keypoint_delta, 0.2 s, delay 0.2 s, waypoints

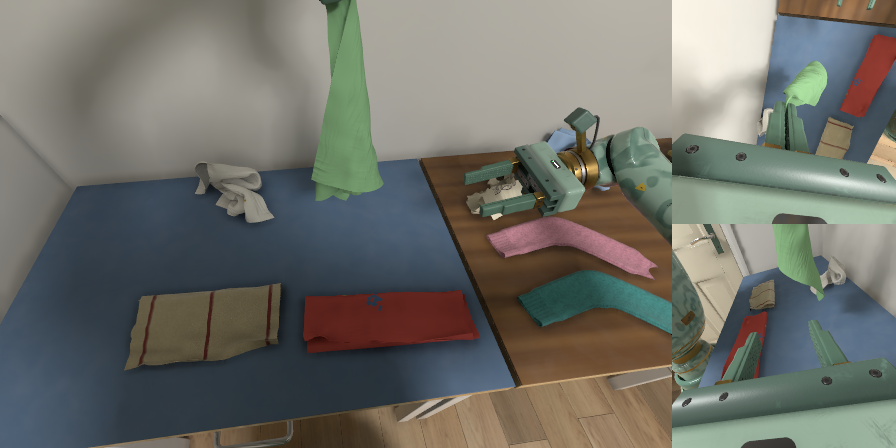R 229 355 340, -96 25 -10, -10 0 100, 60. L -7 86 352, 15 91 38, 10 37 -92, 2. Base. Head 0 52. Camera 1292, 0 79 62, 100 0 0

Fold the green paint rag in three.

R500500499 L500500500501503496500499505 B500500501 E500504
